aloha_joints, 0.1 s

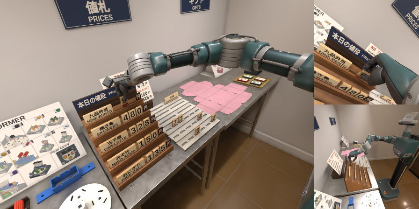R joints 94 13 -92 84 42 -74 78, 679 86 224, 29 0 -96, 96 0 29, 3, tips 15 37 124, 24 54 126, 7 55 125, -10 42 56, -22 42 51. Torso joints 688. Base. Camera 152 292 519, 68 -49 -54, -63 -77 -9
[1.649, 0.233, -1.603, 1.468, 0.734, -1.295, 1.370, 0.03, 0.015, 0.037, 0.124, 0.024, 0.054, 0.126, 0.007, 0.055, 0.125, -0.010, 0.042, 0.056, -0.022, 0.042, 0.051, 0.688, 0.000, 0.000, 0.000]

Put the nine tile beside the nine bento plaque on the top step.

[1.634, 0.160, -1.606, 1.380, 0.717, -1.275, 1.370, 0.00, 0.017, 0.053, 0.118, 0.022, 0.044, 0.122, 0.006, 0.047, 0.121, -0.011, 0.042, 0.056, -0.022, 0.042, 0.051, 0.687, 0.000, 0.000, -0.001]
